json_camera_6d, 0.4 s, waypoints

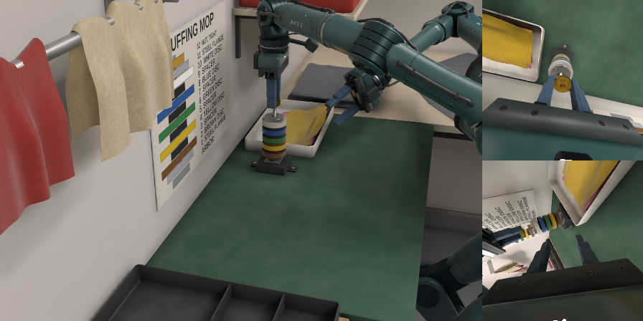R 237 -122 1560, -76 62 -19, 41 68 60, 50. L 76 -142 1452, 2 90 44, -27 43 -86, 30. Base. Camera 700, -1 -90 -44
{"right": {"position": [0.237, -0.122, 1.560], "rotation": [-0.509, -0.378, 0.773, 0.408, 0.685, 0.604], "gripper": 0.050}, "left": {"position": [0.076, -0.142, 1.452], "rotation": [0.962, 0.108, -0.252, -0.273, 0.430, -0.861], "gripper": 0.030}, "base": [0.000, 0.000, 0.000]}

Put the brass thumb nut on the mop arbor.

{"right": {"position": [0.237, -0.122, 1.559], "rotation": [-0.509, -0.378, 0.773, 0.408, 0.685, 0.604], "gripper": 0.050}, "left": {"position": [0.078, -0.142, 1.453], "rotation": [1.000, -0.018, 0.001, 0.009, 0.443, -0.896], "gripper": 0.025}, "base": [0.000, 0.000, 0.000]}
